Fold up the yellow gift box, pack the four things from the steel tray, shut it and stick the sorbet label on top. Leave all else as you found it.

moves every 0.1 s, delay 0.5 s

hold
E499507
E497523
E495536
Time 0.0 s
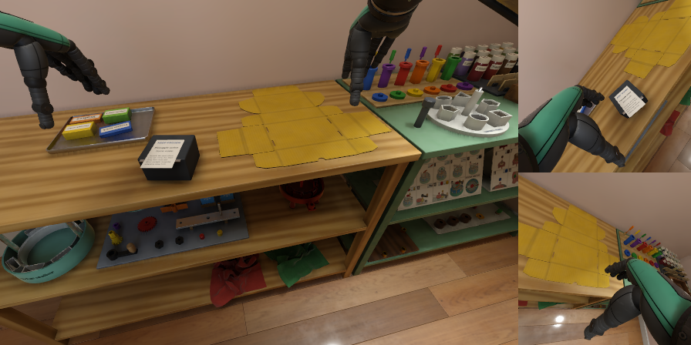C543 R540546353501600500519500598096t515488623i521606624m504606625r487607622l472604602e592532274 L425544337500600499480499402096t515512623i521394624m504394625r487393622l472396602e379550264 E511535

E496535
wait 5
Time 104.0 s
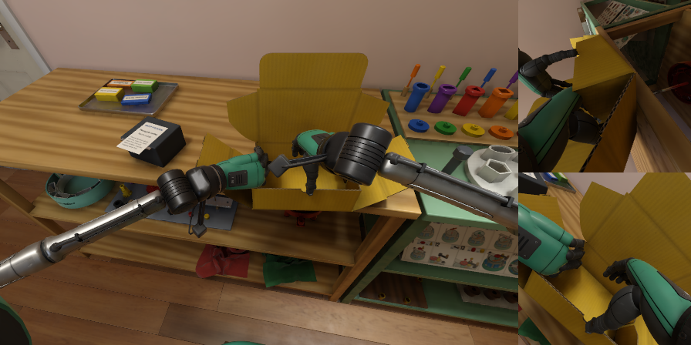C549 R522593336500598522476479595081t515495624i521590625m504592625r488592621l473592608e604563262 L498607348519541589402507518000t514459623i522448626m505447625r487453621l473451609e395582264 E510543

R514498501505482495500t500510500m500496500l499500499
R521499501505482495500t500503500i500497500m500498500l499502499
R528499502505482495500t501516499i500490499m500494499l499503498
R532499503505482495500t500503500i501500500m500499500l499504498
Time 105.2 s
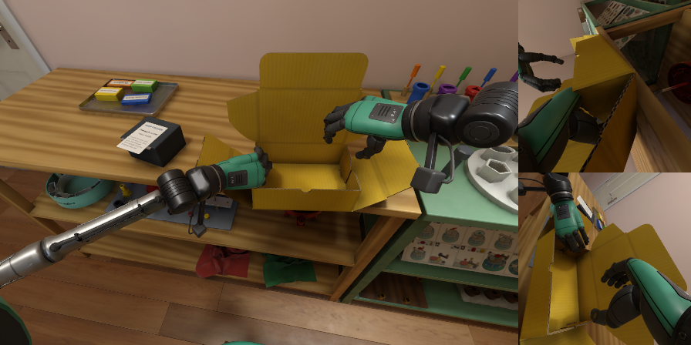C549 R545581337497589545414475545056t515512624i521582625m504583625r488584621l473583611e621548241 L498607348519541589402507518000t514459623i522448626m505447625r487453621l473451609e395582264 E510543

R524501530504488496500l500501499e490504522
R526501539l500502499e487502529 L498515502
R523500532l500502499
R518501514
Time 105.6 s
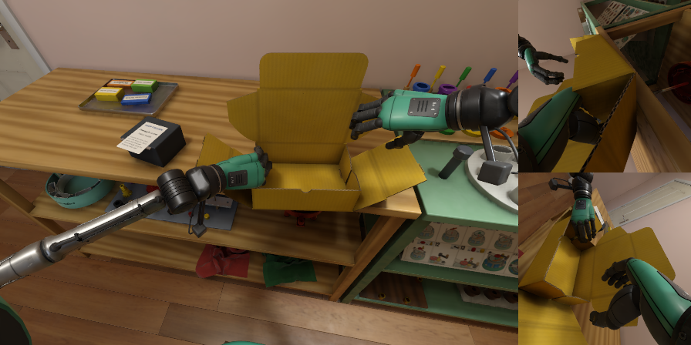C549 R559581342492586551404479520058t515510625i521583625m504583625r488584621l473585611e622548240 L498607348519541589402507518000t514459623i522448626m505447625r487453621l473451609e395582264 E510543

R525500494l498503499
R537501480500500501500l497504498
R536503479500500506500l497504498 L498514502
R526506486500500513500l498504498
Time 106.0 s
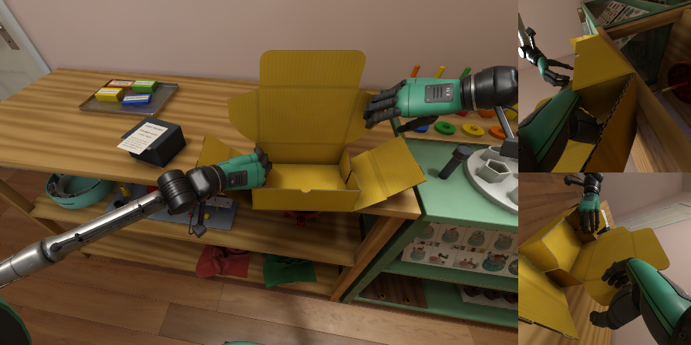C549 R569581354489584553402482509058t515510625i521583625m504583625r488584621l474583611e618550249 L498607348519541589402507518000t514459623i522448626m505447625r487453621l473451609e395582264 E510543

R517509493501500518500
R513510497502500519500 L498514502501499501500
R508508499501500513500
R503504501500500506500
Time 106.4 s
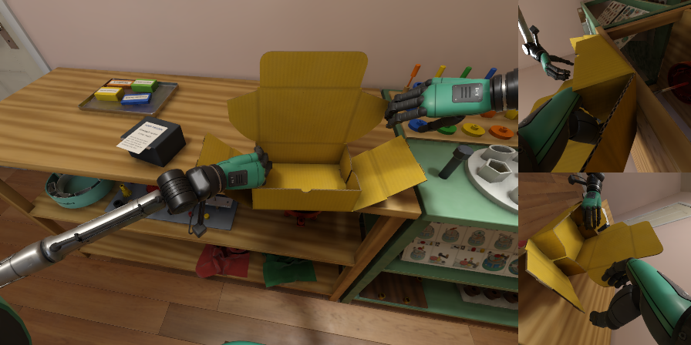C549 R581581349487584553403479509058t515510625i521583625m504583625r488584621l473583611e621550242 L498607348519541589402507518000t514459623i522448626m505447625r487453621l473451609e395582264 E510543

Rl500503499
hold
hold
Rl499503499
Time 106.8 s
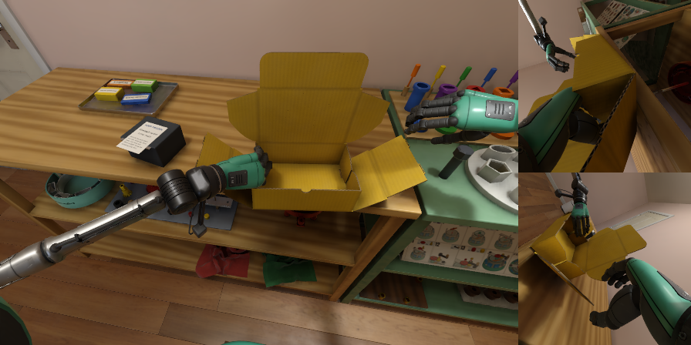C549 R587584346468577555410457508058t515510625i521583625m504583625r488584621l473584611e621554238 L498607348519541589402507518000t514459623i522448626m505447625r487453621l473451609e395583264 E510543

hold
R500502501
hold
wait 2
R512515498500500503500e500502498
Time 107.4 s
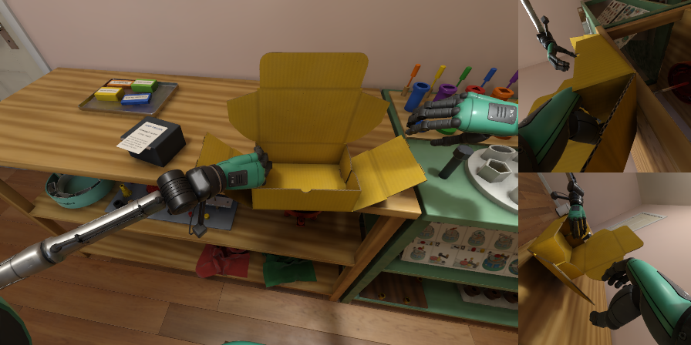C549 R586584346467577555411456508058t515510625i521583625m504583625r488584621l474583611e621554238 L498607348519541589402507518000t514459623i522448626m505447625r487453621l473451609e395583264 E510543

R525529495501500507500e497512498
R532537493501500508500e492523500
R527536493501499508500e487529504
R508532496500500506500e488526503
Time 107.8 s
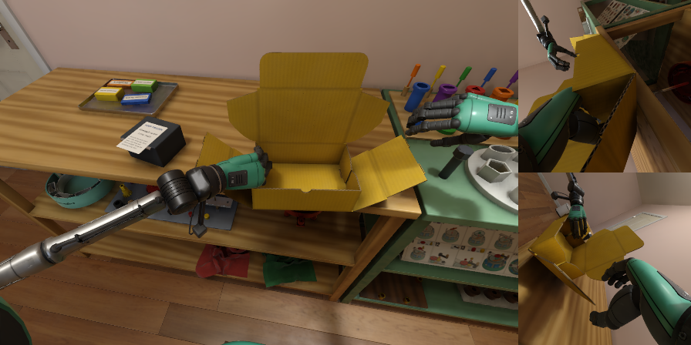C549 R586584346467577555411456508058t515510625i521583625m504583625r488584621l474583611e621554238 L498607348519541589402507518000t514459623i522448626m505447625r487453621l473451609e395583264 E510543

R487525501
R474505510499500499500
R472487516499500496500
R473480513500500494500
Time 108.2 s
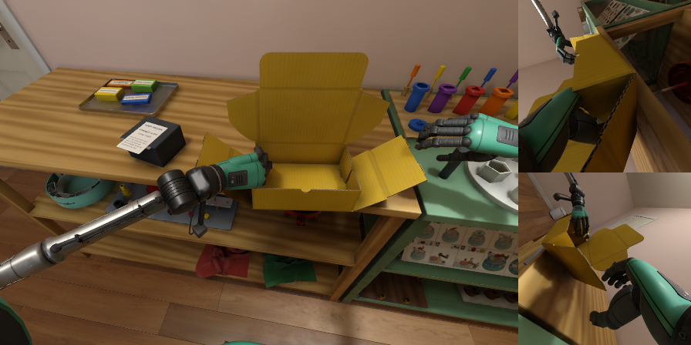C549 R597597342459572556416447507058t515510625i521583625m504584625r488584621l474583611e618562238 L498607348519541589402507518000t514459623i522448626m505447626r487453621l473451609e395583264 E510543

R474483506499500493500
R468486503499500494500
R459489504499500495500
R454493504500500496500e501496503
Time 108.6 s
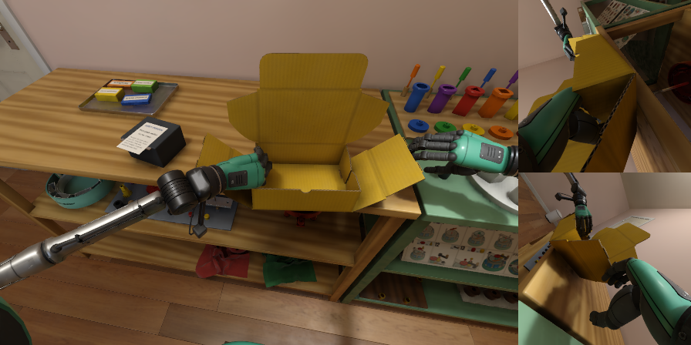C549 R589600345458572555416446507058t515510625i521583625m504583625r488584621l474583611e616566240 L498607348519541589402507518000t514459623i522448626m505447626r487453621l473451609e395583264 E510543

R455496503500500496500
R458501503
R459506503
R461514503
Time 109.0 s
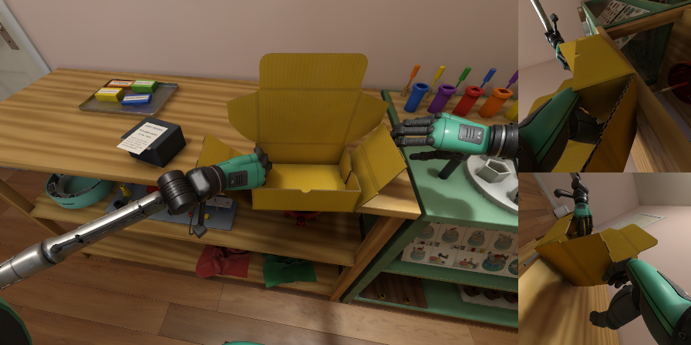C549 R576594347465576555412454508058t515510625i521583625m504583625r488584621l474583611e617564239 L498607348519541589402507518000t514459623i522448626m505447626r487453621l473451609e395583264 E510543

R465522503499500498500i501505501
R474524501499500491500i501509501
R484523500498500484500i501508501e499491512
R492520500498500481500e501485513
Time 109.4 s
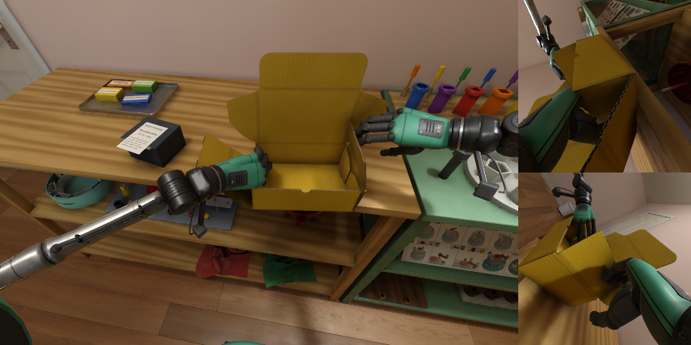C549 R558593348468577555410457508056t515510625i521579625m504583625r488584621l474583611e616564242 L498607348519541589402507518000t514459623i522448626m505447626r487453621l473451609e395583264 E510543

R496518501498500481500
R498511502499500487500i501499500
Ri501498500
hold
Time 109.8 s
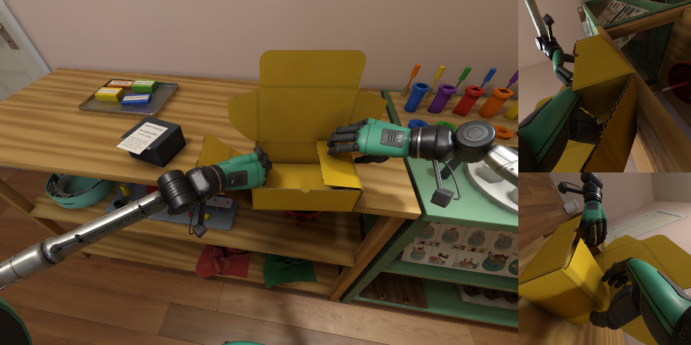C549 R548601348477581554406468508059t515510625i521586626m504583625r488584621l474583611e614565246 L498607349519541589402507518000t514459623i522448626m505447626r487453621l473451609e396583264 E510543

Ri501497500
R500503502499500499500t500502500i500501500m500497500r500497500l499505498
R500508502499500492500t500505500m500495500r500495500l499503498
R500513501498500484500l499503498
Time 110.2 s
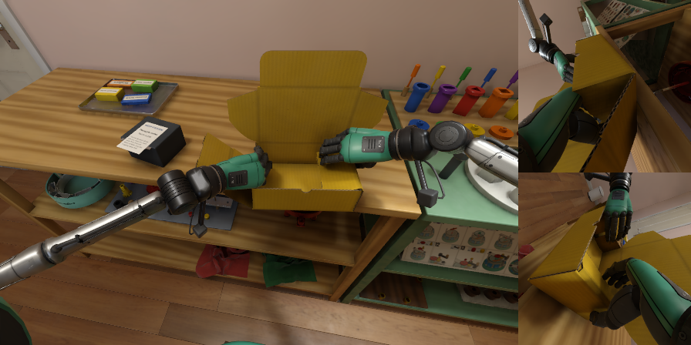C549 R547606348492585553401485509060t515510625i521587626m504583625r488584621l474583611e614561249 L498607348519541589402507518000t514459623i522448626m505447626r487453621l473451609e396583263 E510543

R500515501498500481500t500504500m500495500r500495500l499502498 L498513502
R501514502498500482500t500504500i500501500m500501500r500495500 L498511502
R502512502499500485500t500504500m500501500r500495500 L498510502
R503509501499500487500t500504500r500495500l499498499 L499508502
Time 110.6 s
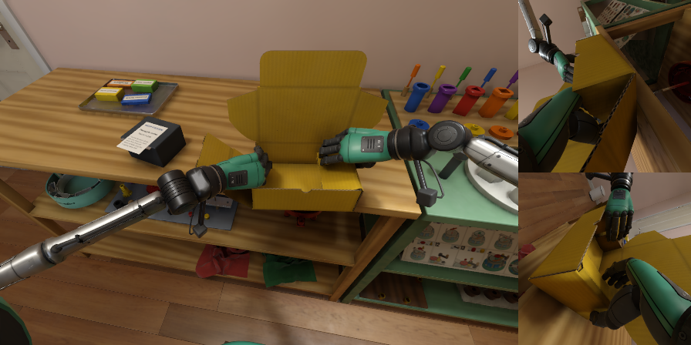C549 R547607348495585552401489509057t515512625i521587626m504581625r488582621l474583611e614561250 L498607349519541589402507518000t514459623i522448626m505447626r487453621l473451609e396583264 E510543

R503506501t500504500r500496500l500494500 L499506503
R503504501t500504499i500498500m501499500r500505500l500497500 L499505503
R504503500500500501500t500505499i500497500m501498500 L499503503
R505502500500500504500t500505499i500496500m501496500r500505500 L499502503
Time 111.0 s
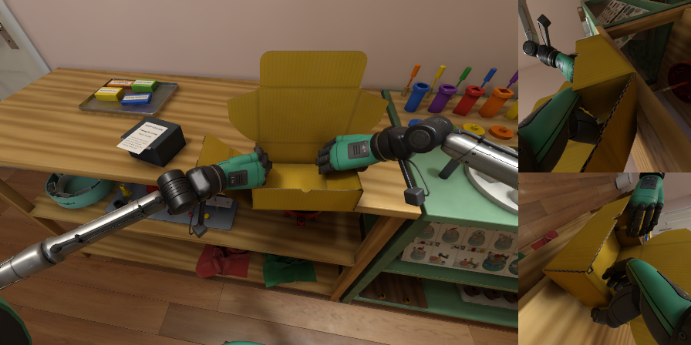C549 R548612347516585551401514509053t515517625i521588626m503580625r488576621l473585609e611559255 L498607348519541589402507517000t514459623i522448626m505447626r487453621l473451609e396583263 E510543

R505501500500500506500i500497500l500499500
R505500500500500507500i500497500m500495500r500499500l500498500
R505500500501500507500t500502500i500497500m500495499r500498500
R505499500501500508500t500503500m500496500l500498500
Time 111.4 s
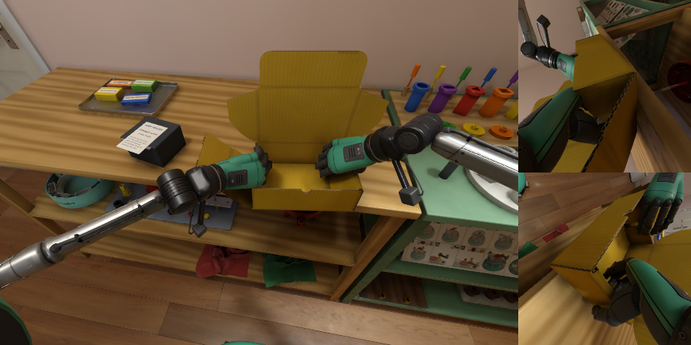C549 R549613347521584550402520508047t515521624i521587626m504581625r488577621l473581609e611559256 L498606348519541589402507517000t514459623i522447626m505447626r487453621l473451609e396583263 E510543

R505498501501500508500t500503500i500497500r500498500l500498500
R505499500501500507500t500503500m500497500r500498500l500498500 Lt504470485
R505500500501500506500t500503500i500497500m500496500r500498500l500498500
Rm500495499r500498500l500498500
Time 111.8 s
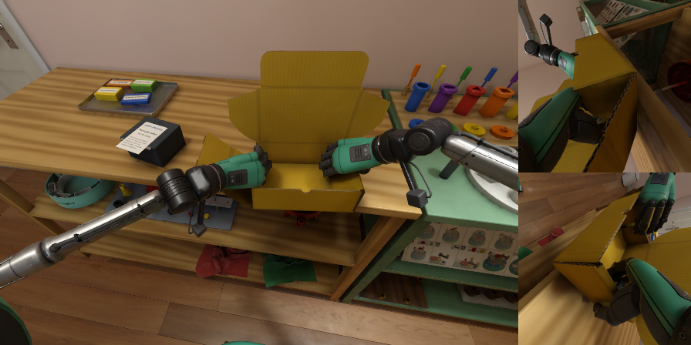C549 R551613347514585550401511508041t515525624i521584626m504578625r488578621l473580609e612559253 L497606348519541589402506517000t515459623i522448626m505447626r487453621l473451609e395583263 E510543

Rt500502499i500497499r499498500l500498500
R500500500t500503499i500497499m500495499r499497500l500497500 L500500500500500500500
Rt500504499i500496500m500495499r500498500
Rt500504499m500495499
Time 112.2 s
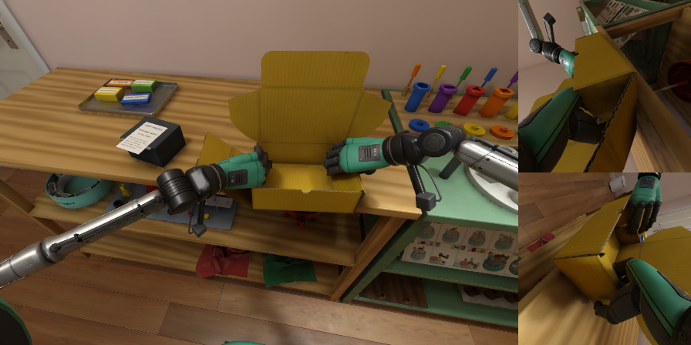C549 R552613347505586552400501508036t515528624i521582626m504577626r488575621l473577609e614560249 L497606348519541589402506518000t515459623i522447626m505447626r487453621l473451609e395582263 E510543

Rt500505499i500497500r500499500
Rt501507498i500496499m500495499r500498500l500499500
Rt501508498i500496499m500495499l500498500
R500500500500500501500t501508498i500496500m500495499 L500500501
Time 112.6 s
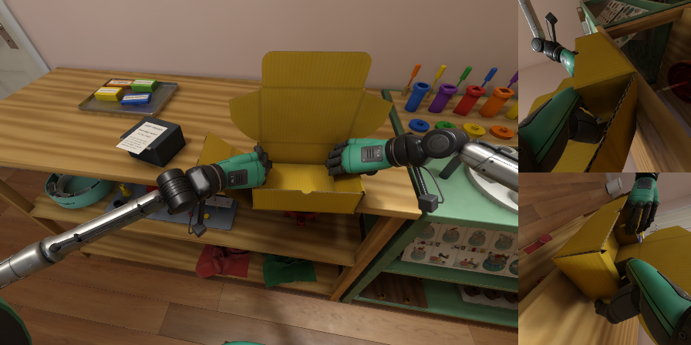C549 R552613347504586552400500508031t516531623i521579625m504574625r487573621l473574609e614561249 L498606348519541589402507518000t514459623i522448626m505447626r487453621l473451609e395582263 E510543

R501499499500500505500t501509498i500496500m500495499r500499500 L500495501
R503498499500500509500t501509498i500496500m500494499r500499500l500499500 L500491501
R503499499501500508500t501510497i500495499m500493499r500498500l500498500 L500492500
R502501500501500505500t501510497i500495499r500498500 L500496500
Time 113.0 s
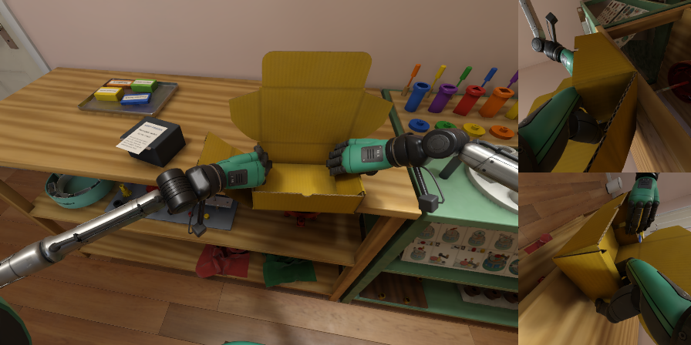C549 R552613347504586552400500508025t516533622i521575625m504572625r488571621l473573609e614561249 L498606348519541589402507518000t514459623i522447626m505447626r487453621l473451609e395582263 E510543

Rt501510497i500495499m500493498r500497500l499497500
Rt502507498
Rt502505499m500494498r500497500l500497500
Rt502508497i500497499m500493498
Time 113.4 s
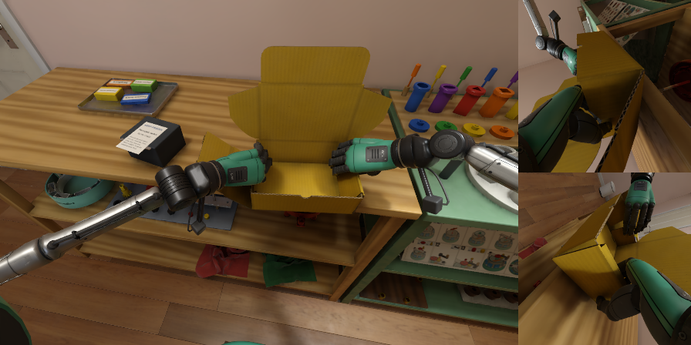C549 R553612346497585552401491508016t516539622i521571625m504569625r488570621l473572609e614562247 L498604348519541589402507517000t515459623i522447626m505447626r487453621l473451609e395582264 E510543

Rt502511496i500496499m500493498r500497499
Rt503514495i500495499m500493498r500497499
Rt503515494i500494499m500492497r500497499l500499500 L500500499
Rt503515494i500494499m500491497l500498500 L500498497
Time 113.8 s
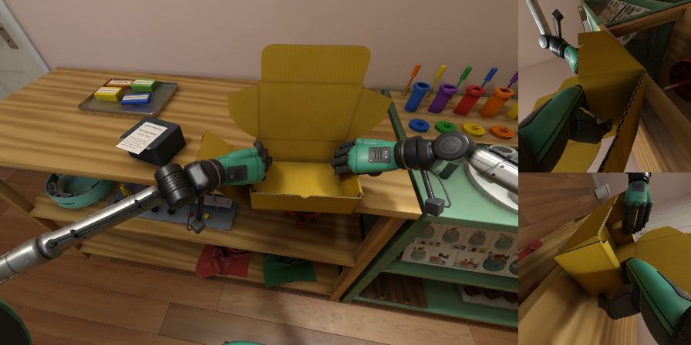C549 R553613346495585552401489508011t515541621i521567624m504567625r488567621l472569609e614562246 L497604348519541589402507517000t515459623i522447626m505447626r487453621l473451609e395581264 E510543

Rt503516493i500493498m500490497r500497499 Lt503470485
Rt504517493r500496499l500499500 L500499498
Rt504518492i499493498m501490497l500499500
Rt504520491i499493498m501490496
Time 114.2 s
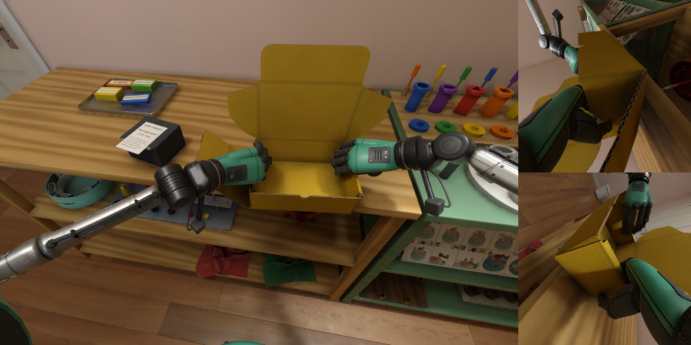C549 R553613346495585552401490508006t515543621i521564623m504565625r487566621l473567609e614562246 L497604348518541589402507517000t515459623i522447626m505447626r487453621l473451609e395581264 E510543

Rt504521490i499492498m501489496l500498500
R500501500501501501500t504516493i500494498m500490496
R500502499503501501500t503512495i500496499m500491497
R500504499504501501500t503510496i500498499m500492497r501497499
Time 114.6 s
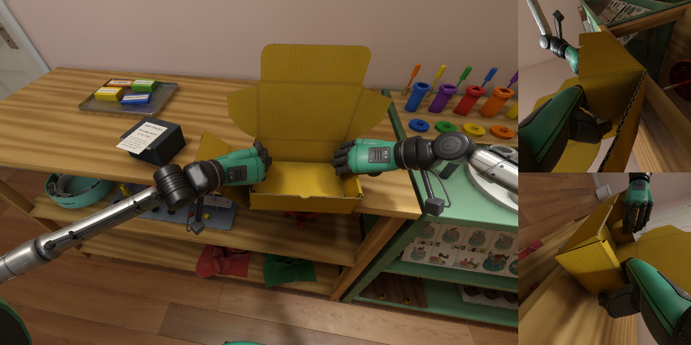C549 R553613346495585552401490508004t515544621i521563623m504563625r487565621l473567609e614562246 L497603348518541589402507517000t514459623i522447626m505447626r487453621l473451609e395581263 E510543

R500505499505501501500t503508497i500499500
R501506499505501502500t503507498m501493497r501498499
R501506499505501502500t503506498i500500501
R501505499504501501500r500499500l500499500 L501500499501501500500
Rt503506498i500501500m500494498
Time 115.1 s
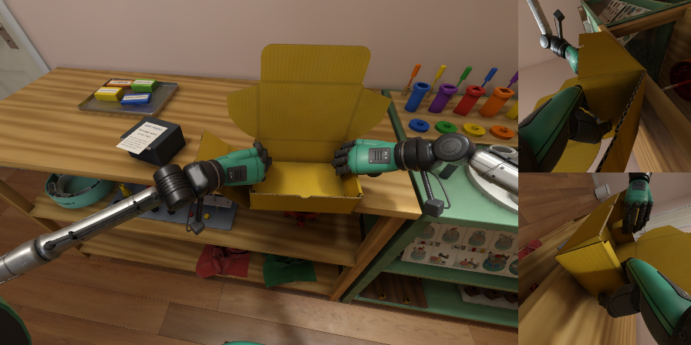C549 R553613346495584554401489508004t515544621i520563624m504563625r487565621l472567609e615563245 L497603348518541589402507517000t514459623i522447626m505447626r487453621l473451609e395581263 E510543

R501505499i500499499 L500500500
L500500501500500500500
hold
L501500500
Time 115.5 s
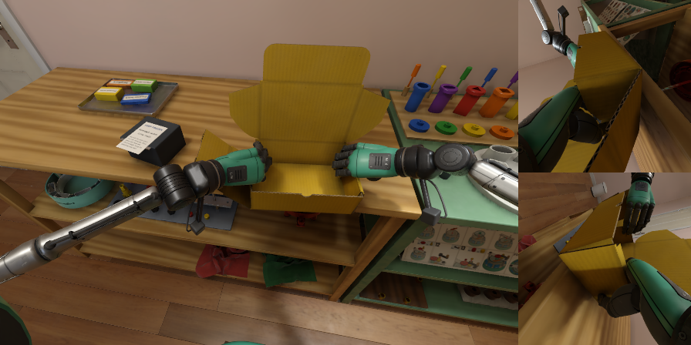C549 R553614346494580560401486508006t515542622i520563624m505563625r488565621l472567609e615564243 L497603348519541589402507517000t514459623i522448626m505446626r487453621l473451609e395581264 E510543

R501506499t502505499l501499500
R501509499
R501512499i500500501
R502514499
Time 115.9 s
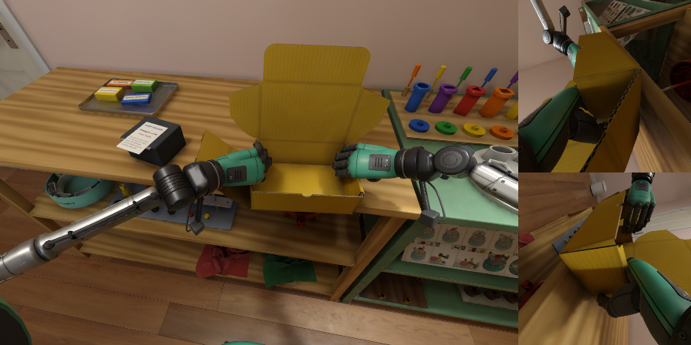C549 R553614346494580560401487508006t515542622i520563624m504563626r488566621l472567609e616564243 L497603348519541589402507518000t514459623i522448626m505446626r487453621l473451609e395581264 E510543

R502515499
R502516499t501509497i500499499l499499500
R502516499
hold
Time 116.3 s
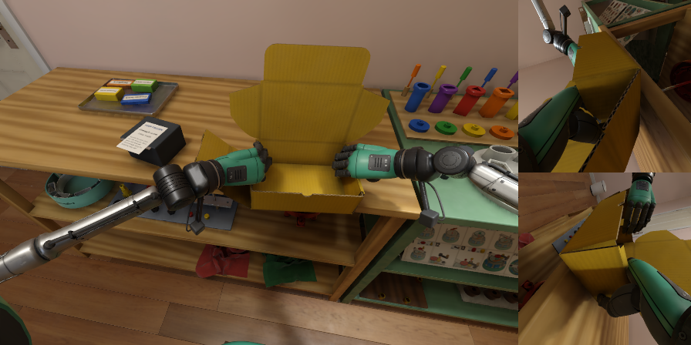C549 R553615347494580560401486509006t515541623i520563624m504563626r488565621l473567609e615565243 L497603348519541589402507518000t514459623i522448626m505446626r487453621l473451609e395581264 E510543

Rl500499500
Lt502471485i497520491m500511494
Rl500498500
R502513499t503517493i500495499m500492498r500498500
